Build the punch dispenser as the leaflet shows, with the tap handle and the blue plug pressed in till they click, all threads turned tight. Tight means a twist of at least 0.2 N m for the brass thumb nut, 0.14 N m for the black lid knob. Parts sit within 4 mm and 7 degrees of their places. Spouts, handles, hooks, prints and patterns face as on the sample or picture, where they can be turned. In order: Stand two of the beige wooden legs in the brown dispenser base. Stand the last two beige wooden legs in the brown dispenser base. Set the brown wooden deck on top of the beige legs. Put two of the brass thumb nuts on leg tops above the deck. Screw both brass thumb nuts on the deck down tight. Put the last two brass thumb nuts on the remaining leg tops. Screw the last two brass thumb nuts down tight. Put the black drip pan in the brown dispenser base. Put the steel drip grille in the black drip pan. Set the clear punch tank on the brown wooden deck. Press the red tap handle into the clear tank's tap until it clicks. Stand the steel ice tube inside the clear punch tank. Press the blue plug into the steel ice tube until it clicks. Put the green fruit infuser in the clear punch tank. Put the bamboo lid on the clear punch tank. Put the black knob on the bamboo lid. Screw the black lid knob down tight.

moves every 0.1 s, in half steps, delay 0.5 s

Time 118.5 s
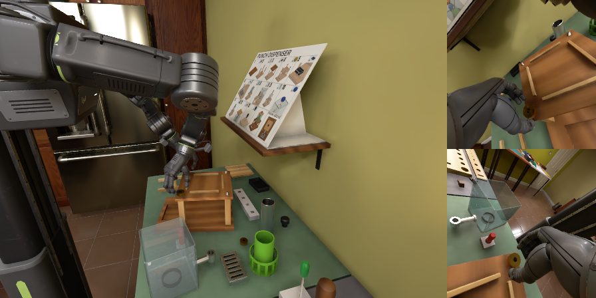C520 R462592409506600506430509429038t512514604i520564605m506564605r492534555l482533550e486506365 L460592449492600497407492465038t513486604i520436606m506436605r492466556l482467550e403528506

Rt500512500i500489500m500488500 L497522493t500488500i500511500m500512500
Rt500503500i500499500m500499500 L499510496500500500500t500495499i500503499m500502499r500500499
Rt501506498i499499499m499499499r500500499l500501498 Lt501490497i499505498m500504498r500500498l500500499
R498500498500508500500t502513496i499497499m499497498r500500497l501500498e500496500 L498500498500504502500t502483495i499507497m499506497l500500498e506492503
R496500497500544500500t502517494i499493498m499493497e506500479 L498500498500522500500t502483495i499509497m499508497r500500497l501500498e502482511
R496498497500584500500t501509498i500497500m500496499l501500498 L498500498500544500500t501483495i499510497m500509497l501500498
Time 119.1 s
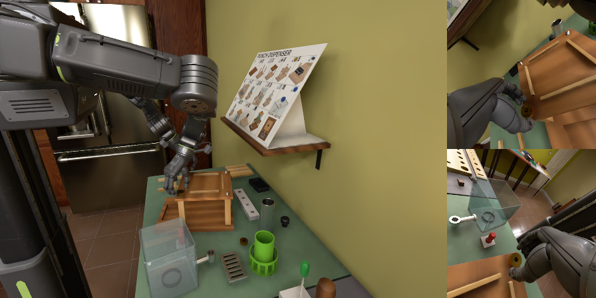C520 R462594409506600506430509429031t512517604i520561605m506561605r492534555l482533550e485507365 L460594449492600497407492465031t513483605i520440606m506439605r492466556l482467550e403529505

R496498499500614500500t501510498i500494499m500494499r500500498 L499500496500574500500t501486496i499508498m500507498r500500498l501499498
R498498500500628500500t501511497m500493498r500500498l500500498e512524403 L499498496500598500500t500488497i498507499m500506499r500500498l500500498
R498498500500632500500t501513496i499493498r500500498l500500498 L499500496500608500500t500486496i498507498m500507498r500500498l500500498
R500500500502632500500t502516495i499493498m500492497r500500498 L498500498498606500500t500484495i498508498m500508497r500500498l500500498
